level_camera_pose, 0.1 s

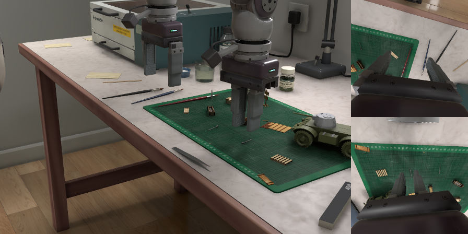R 132 324 801, -1 100 -2, -69 1 72, 24. L -30 294 1005, 0 100 0, -55 0 83, 94. Camera 374, 0 37 93, 100 0 0
R533581450499600498431501572024 L492574501500600500445500583094

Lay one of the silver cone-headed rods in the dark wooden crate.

R534583451500600499430501571024
